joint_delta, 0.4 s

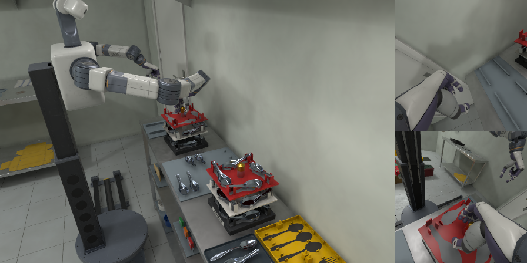R joints 74 30 -85 73 117 -85 -72, 505 -109 225, -22 -10 -97, -43 90 0, 46, tips 15 17 124, 21 77 125, 4 78 125, -12 81 122, -26 83 109. L joints 71 76 -78 127 52 -65 57, 489 302 292, 0 1 -100, -100 0 0, 19, tips 15 -23 124, 15 -70 126, 6 -43 73, -10 -40 66, -21 -39 59. Torso joints 851. Base. Camera 8 -1467 847, 35 81 -46, 90 -42 -5

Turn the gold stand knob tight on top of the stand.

R509443501424500491490499t500500500i500500500m500500499r499497500l499496501 L501501501503501498501499t500500500i500500500m500500499r500500500l500500500 B500500500
